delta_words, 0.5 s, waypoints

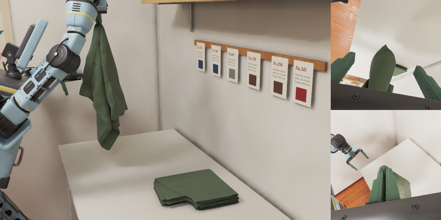R -301 58 1775, 5 65 76, 100 1 -7, 3. L -498 443 2069, 34 82 -46, 81 0 59, 110. Base. Camera 1589, -1 26 96, 100 3 0

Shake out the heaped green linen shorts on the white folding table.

R up 1 tipaway 0 close 1 L right 0 ccw 1 tipleft 1 B499500500
